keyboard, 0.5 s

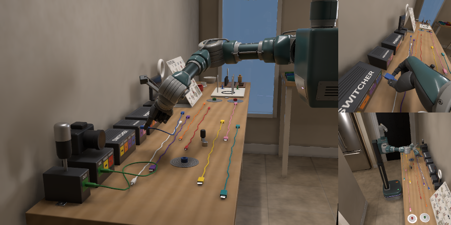R -83 348 1291, -50 86 14, 18 -5 98, 4, tips 19 33 124, 16 59 125, 7 45 63, -10 43 56, -22 42 51. Base. Camera 454, 0 23 97, 100 2 0

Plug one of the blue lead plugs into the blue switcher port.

> a8 f46 w4 e3 x4 thumb -3 -11 5 index -2 9 6
